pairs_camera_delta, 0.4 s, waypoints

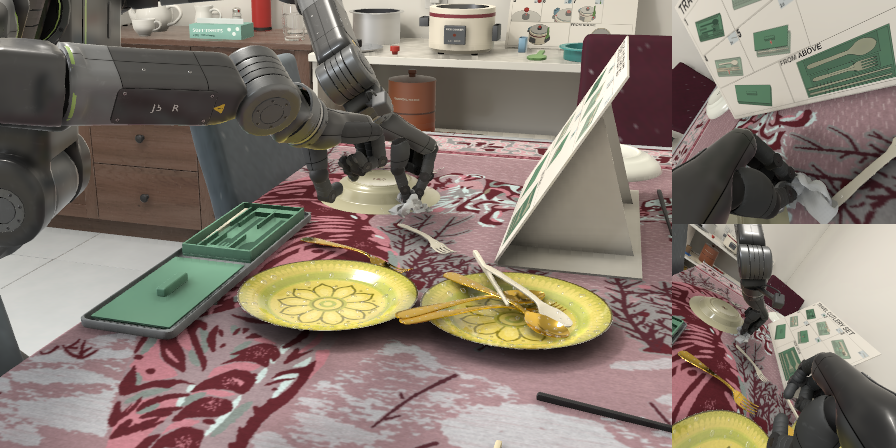R 16 -42 1092, 23 80 55, 59 -56 57, 9, tips 18 30 106, 18 64 108, 7 44 74, -10 41 66, -22 39 60. L 121 -44 1411, 1 95 32, -95 11 -30, 0, tips 14 -39 125, 25 -49 125, 3 -48 126, -10 -42 56, -22 -42 51. Base. Camera 1197, -1 -95 -32

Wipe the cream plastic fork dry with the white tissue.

R: position x=+0 y=+0 z=+0 rotation rx=-0.2 ry=+0.4 rz=+0.4 grip=-1 thumb thumb_x=+0 thumb_y=+0 thumb_z=-1 index index_x=+0 index_y=+0 index_z=+0 middle middle_x=+0 middle_y=+0 middle_z=-1 ring ring_x=+0 ring_y=+0 ring_z=+0 little little_x=+0 little_y=+0 little_z=+0 | L: position x=-16 y=-31 z=-34 rotation rx=+0.0 ry=+0.4 rz=+0.2 thumb thumb_x=+2 thumb_y=-20 thumb_z=-8 index index_x=-4 index_y=+9 index_z=-4 middle middle_x=+2 middle_y=+9 middle_z=-5 ring ring_x=-1 ring_y=-1 ring_z=-1 little little_x=+1 little_y=+1 little_z=+0 | base forward=+0 left=+0 turn_left=+0.0
